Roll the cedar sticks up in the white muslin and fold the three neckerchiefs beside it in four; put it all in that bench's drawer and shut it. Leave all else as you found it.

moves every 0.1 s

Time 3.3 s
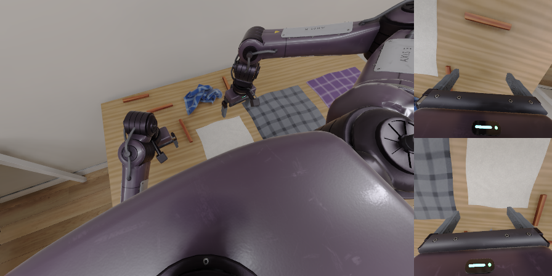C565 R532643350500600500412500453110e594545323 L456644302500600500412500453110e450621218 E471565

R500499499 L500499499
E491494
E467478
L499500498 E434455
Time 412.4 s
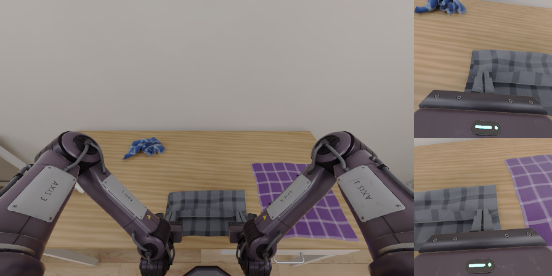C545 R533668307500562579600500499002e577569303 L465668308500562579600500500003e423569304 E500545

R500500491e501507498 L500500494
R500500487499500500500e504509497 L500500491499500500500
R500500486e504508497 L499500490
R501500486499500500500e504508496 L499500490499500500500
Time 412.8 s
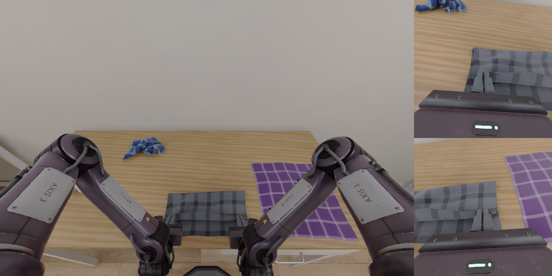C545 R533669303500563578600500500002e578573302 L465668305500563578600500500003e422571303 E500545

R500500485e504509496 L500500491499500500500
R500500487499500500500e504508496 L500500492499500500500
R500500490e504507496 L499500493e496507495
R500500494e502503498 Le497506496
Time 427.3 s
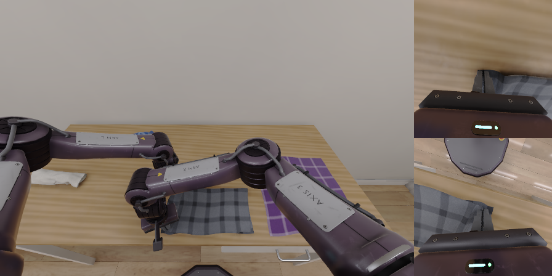C545 R462664294502600500406502466002e530571301 L465664329500600500600500500003e409555300 E500545

hold
hold
hold
R502504499500500499510 L501502499500500500507
R501504499500500499508 L500502499500500500511
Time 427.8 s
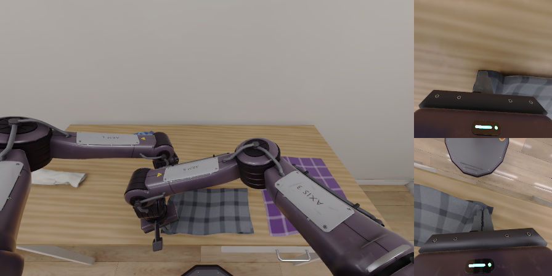C545 R462664294503600500406502466002e529571301 L465664329500600500600500500000e409555300 E500545

R500504499 L499502498
R499504498500501500515 L498502498500500499517
R499504498 L497502499
R498504498500500500513 L496502499500500500507
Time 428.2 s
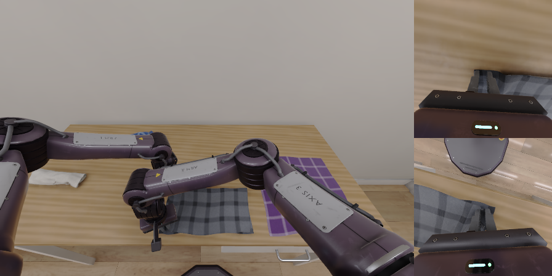C545 R461664293502600500406502466010e528571300 L464664329501600500600499500022e408555300 E500545

R498503497 L496502498
R498503497500500499518 L496502498500500501505
R498503497 L496502498
hold
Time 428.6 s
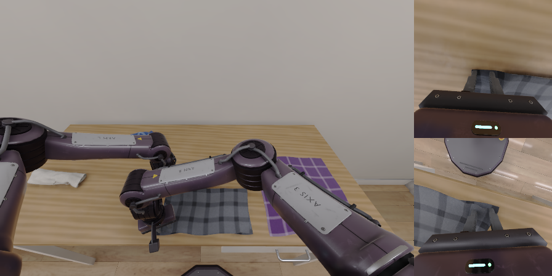C545 R460664293503600500406503466027e527571300 L462664329500600500600500500028e407555299 E500545

R499503498
R500502498500499500503 L499500499
R500498498500498501500 L499496499499498500500
R501492498500496502503 L499491500500496500500
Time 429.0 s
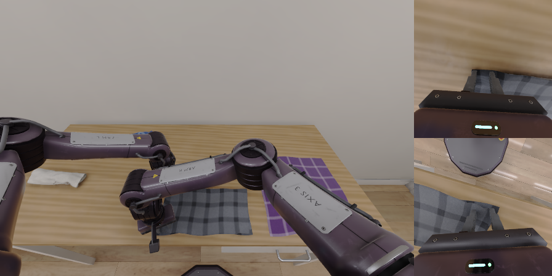C545 R460663292502600500407502464033e527571299 L462663329500600500600500502028e407554299 E500545

R502488499500493502500 L499487500500493500500
R502488500500491501503 L499487500500489500500
R501492500499488501500 L500491501500485500500
R500497500499486500503 L499496501500483500500e499500501
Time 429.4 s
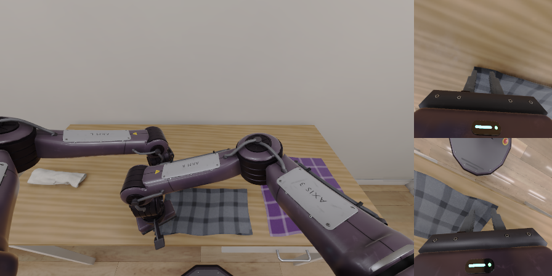C545 R460659293500600500412500452036e530568301 L462659329501600500598499518028e405553298 E500545

R500499501500486500500e496493500 L499499501500482500500e500501501
R501499501501486500503 L499499501500482500500
R501499500500486500500 L499499500500482500500
R501499500500486500503 L500499501500482500500
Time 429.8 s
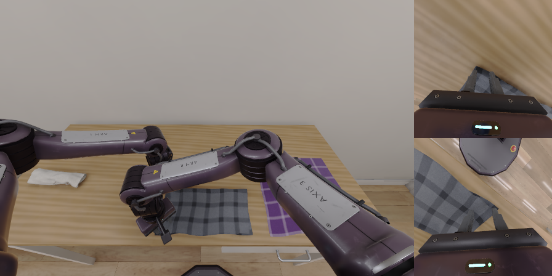C545 R460659293500600500425500434042e529566301 L461658330501600500590499544028e404554297 E500545

R501498501500486500500 L500499501500482501500
R501499501500486500500 L499499501500482501497
R500499501500486500500 L499499500500482500500
R500499500500486500504 L499499500500482500500
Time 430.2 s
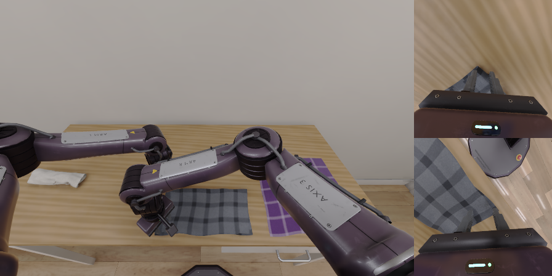C545 R460658294501600500441500419045e528564301 L460658331500600500573500568028e403556296 E500545

R500499500500486500500 L500499499500482500500
R500500500501486500500 L500500498500482500500
R501501500501486500500e496495499 L500500498500482500500
R501501499500486500503 L500501497500482500500
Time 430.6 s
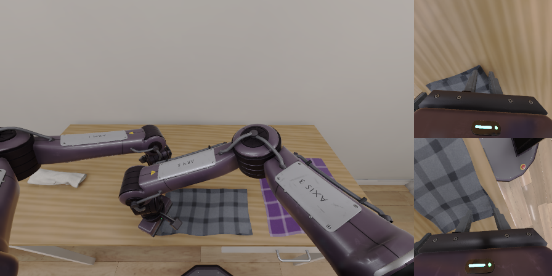C545 R460659295501600501463501407052e527562301 L460659331501600500548500587025e403558296 E500545

R500501499500487500500 L500502496500482500500
R500501500501487500500 L500501496500482500500
R500501500501486500500 L500501497500482501500e500502500
R500502499501487500500e499505499 L500502497500482501500
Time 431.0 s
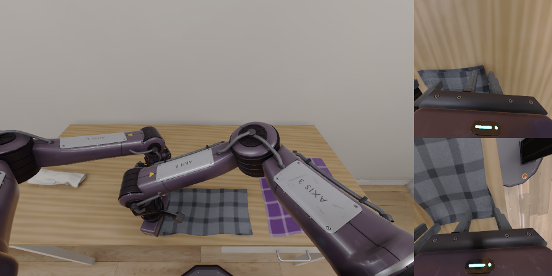C545 R460660295501600502483502401052e526560301 L459659330500600500522500598025e402559295 E500545

R500501499501488500500 L500501497500483500500
R500501499500489500503e500507499 L500500497500485500500
R500500500500491500500 L500500497500489500500
R501500500501495500500e502507500 L501500498500493500500
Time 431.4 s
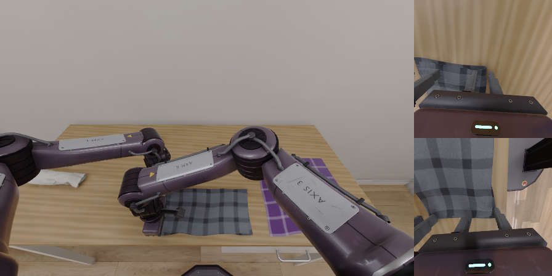C545 R459660295501600502499502400052e526563300 L459660329501600500502500600025e401561294 E500545

R501500499501498500500
R501500498500499500503
R501499499
hold
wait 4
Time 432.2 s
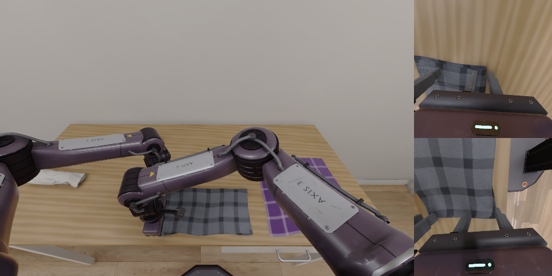C545 R459660295501600502500502400055e526564300 L459660329501600500500500600025e401561294 E500545

Re502503500
Re503511499
Re505515499
R500501499e503514498 L500501499
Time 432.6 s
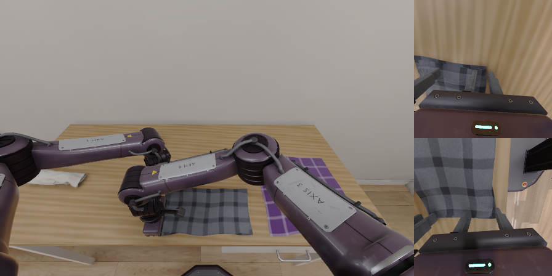C545 R459660295500600502500502400055e528567300 L459660329501600500501500600025e401561294 E500545

R499504499 L499504499
R498506500 L499506499
R498506499 L500506498
R499505499 L501504498
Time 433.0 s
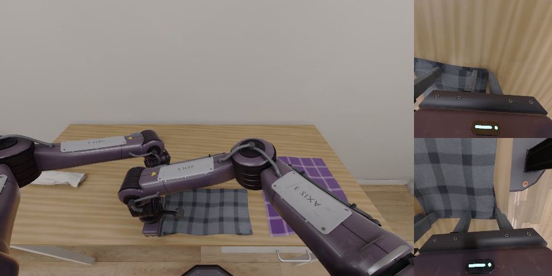C545 R458663295501600502500502400055e527570299 L459662329501600500500500600025e401562294 E500545

R500505499 L501503499
R501504499 L501503499
R501503499500500501497 L501502499
R501504499e502508499 L500501500
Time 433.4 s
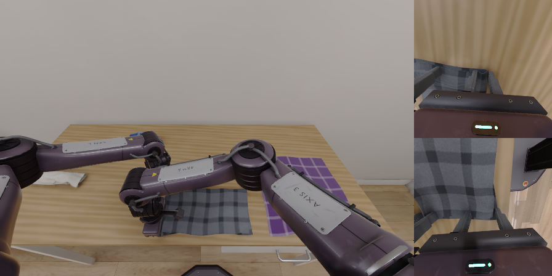C545 R458664295500600502500502400055e527571299 L458664329500600500501500600025e401563295 E500545

hold
R501504499500500500496
hold
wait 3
L500501499501499500497
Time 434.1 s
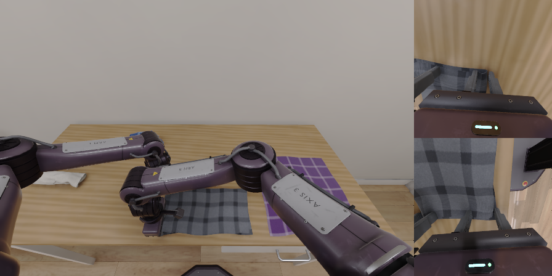C545 R457663295500600502500502400051e527572299 L458664329501600500501500600025e401563295 E500545

R502504499501500500503
L501501499500500500500
L501501499500500500495
L500501499500500500495
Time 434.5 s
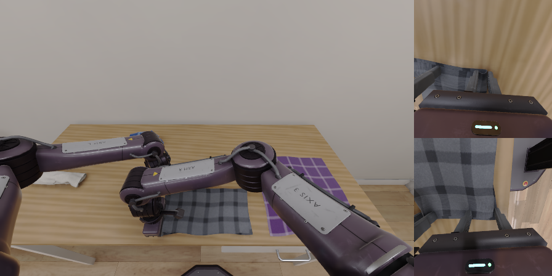C545 R458663295500600502500502400053e527572299 L458664329501600500500500600021e401563295 E500545

L500501499
hold
hold
L500501499501500501496
hold
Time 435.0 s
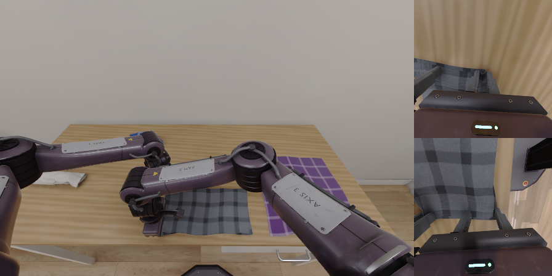C545 R458663295500600502500502400054e527572299 L458663329501600500500500600016e401563295 E500545

L500501499500500500500
L500501499500500500496
hold
L501501498
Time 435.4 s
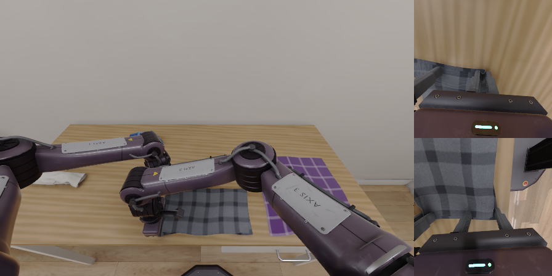C545 R458663295500600502500502400054e527572299 L458663328501600500500500600014e401563294 E500545

L501501498500500500496
L501501498500500500496
R501504499
L500501499500500500497
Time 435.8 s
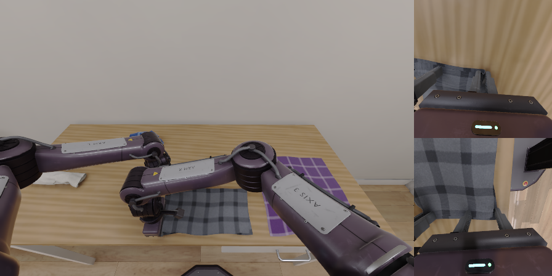C545 R458663295500600502500502400054e527572299 L458663328501600500500500600011e401563294 E500545

hold
R501504499501501500497 L500501498500500500497
R501504499501501500496
R501504499500500500509
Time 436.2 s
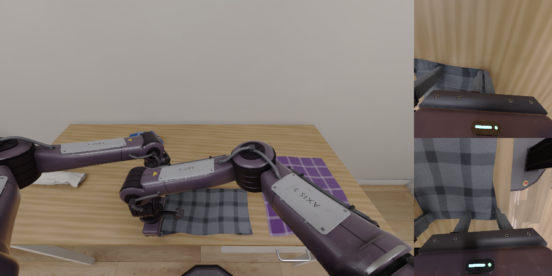C545 R457663295500600502499502400054e527572299 L458663328501600500500500600003e400563294 E500545

hold
hold
R502504499501500500490
hold
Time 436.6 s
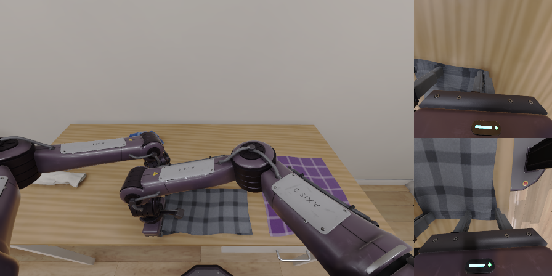C545 R458663295500600502500502400054e527572299 L458663328501600500500500600003e400563294 E500545

hold
hold
R501504499501500500507
hold
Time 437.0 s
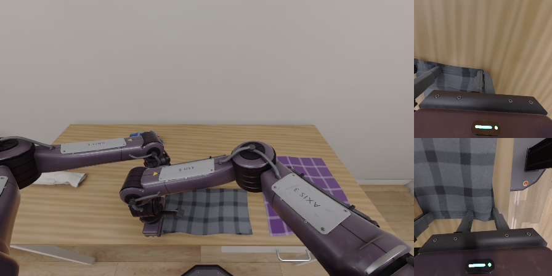C545 R457663295500600502500502400045e527572299 L458663328501600500500500600003e400563294 E500545

hold
hold
hold
hold
L501501499499500500500
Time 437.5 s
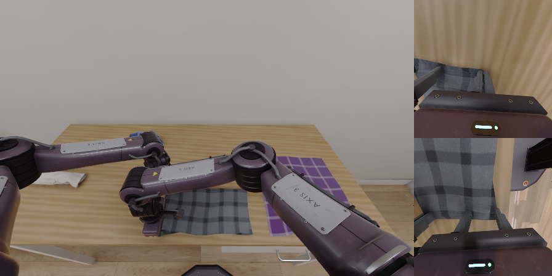C545 R457663295500600502500502400053e527572299 L458663328501600499500501600003e400563294 E500545

L501501499497500500500
R502504499500500500500 L501500499493500500500
L501500498490500500500e515499510
L501500499489500500500e518495512
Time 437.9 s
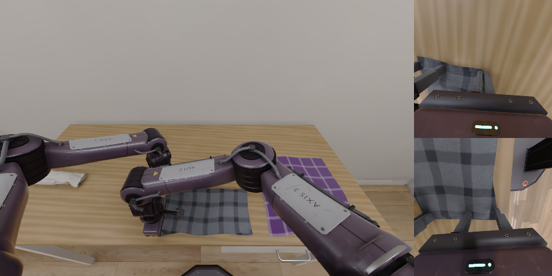C545 R458664295500600502500502400053e527573299 L458664328501599488500512599003e404563296 E500545

R502504498500500500500 L501499499490500500500e518491512
L501499499492500500500
L500499499495500500500e511496507
R502504499500500499500 L500499499
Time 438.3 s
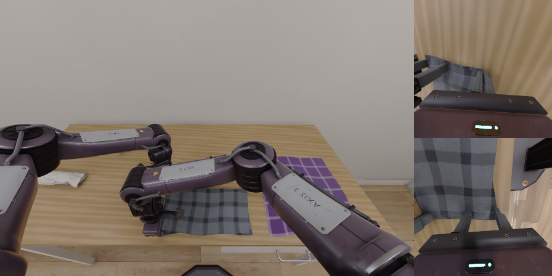C545 R457663295500600502500502400053e527572299 L458663328501597477500523597003e410560300 E500545

hold
hold
R502504500500500500495
R502504501
R502504503
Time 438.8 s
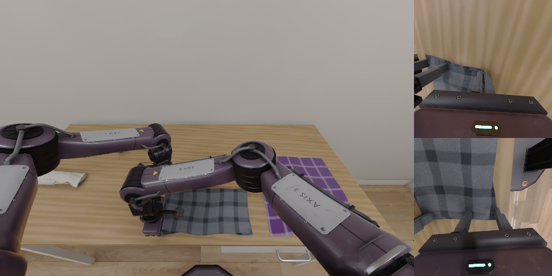C545 R458663295500600501500501400053e527572299 L458663328501597478500522597003e410559300 E500545

R502504504
R502504505
R502504504501500500495
R502504504
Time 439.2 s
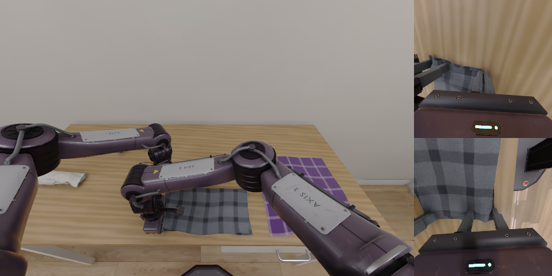C545 R457663297500600502500502400043e527572299 L458663328501597478500522597003e410559300 E500545

R502504504501500500495
R502504505
R502504504502501499495
R502504505
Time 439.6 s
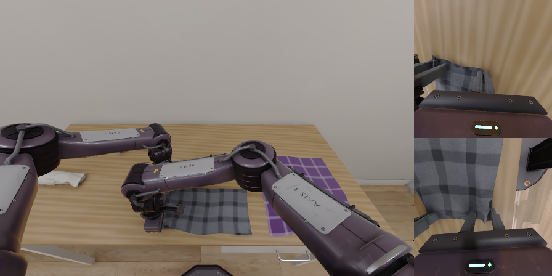C545 R457663299500600503500503400033e527572299 L458663328501597478500522597003e410559300 E500545

R502504505502500500495
R502504505503500500500
R502504505503500500495
R502504505503500500500
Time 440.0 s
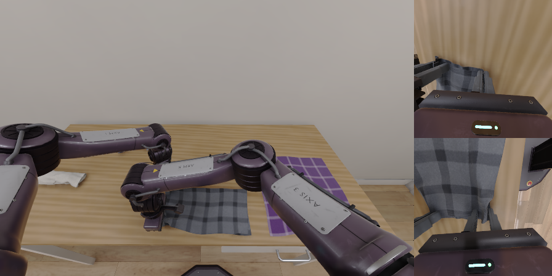C545 R457663300500600505500505400024e527571299 L458663328501597478500522597003e410559300 E500545

R502504504503500500495
R502505503
R502505502501501500495
hold
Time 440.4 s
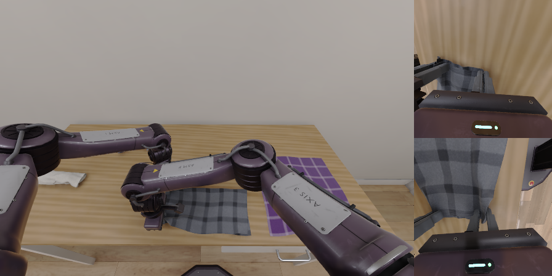C545 R457663301500600506500506400016e527571299 L458663328501597478500522597003e410559301 E500545

R502504501501500500495
hold
R502504501501500500497
hold
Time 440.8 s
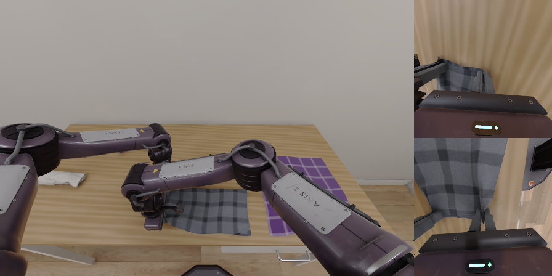C545 R457663301500600506500506400009e527571299 L458663328501597478500522597003e410559300 E500545

R502504501501500500497
hold
R502504501501501499497
hold
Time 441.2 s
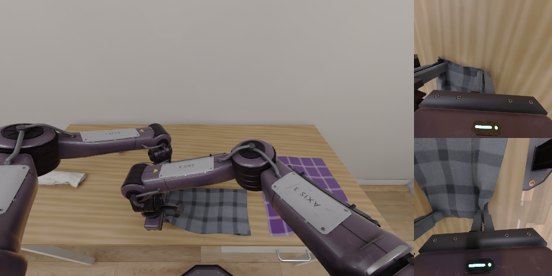C545 R457663301500600507500507400004e526571299 L458663328501597478500522597003e410559300 E500545

hold
R502504500500500500505
R503503500 L502498499
R506499500501500502500 L505495499
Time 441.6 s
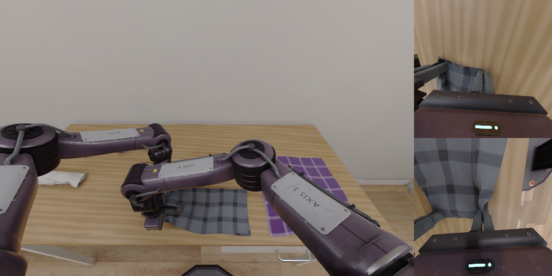C545 R458663301500600507500507400004e527571299 L459663328501597478500522597003e410559300 E500545

R510493499501500503500 L509491499e507492505
R515485498500500505500 L514485499500500501500e511486506
R519479498499499507500e534485514 L518480499e512488506
R522477499500499509500e542480514 L521478499e510489505
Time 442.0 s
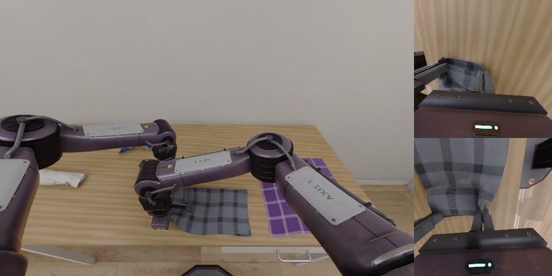C545 R462659300494600507499507400004e539568304 L463658327500597478500522597003e414555302 E500545

R524477499500499511500e551486511 L524477500e514485506
R525475500499499513500e560491507 L526475500501500500500e518481507
R526474499499499514500e564497500 L527475500e518483505
R527474499499499514500e566503493 L527474500501500500500e519480505
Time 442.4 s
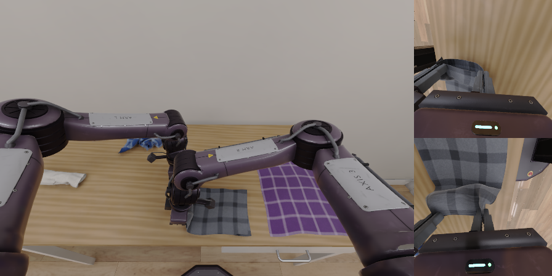C545 R474647301474596507500507400004e563563306 L475647328500598479500521598003e420547304 E500545

R527475499499499513500 L527474500502500500500e520480504
R527474500499499513500 L527473501502500500500e520481503
R526474499499499512500 L527473501502500500500e520478501
R527474499498499512500 L527473501503500500500e520479500
